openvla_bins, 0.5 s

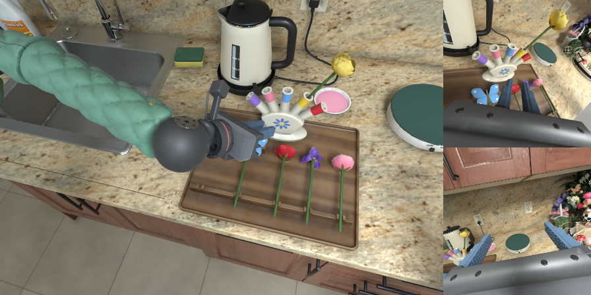R 437 53 261, 35 -77 54, 93 21 -29, 110. L 87 -39 577, 72 -16 67, 66 46 -60, 20. Camera 631, -7 -53 -84

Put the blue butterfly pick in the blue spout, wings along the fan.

128 128 128 128 128 128 255 92 152 149 54 135 136 46
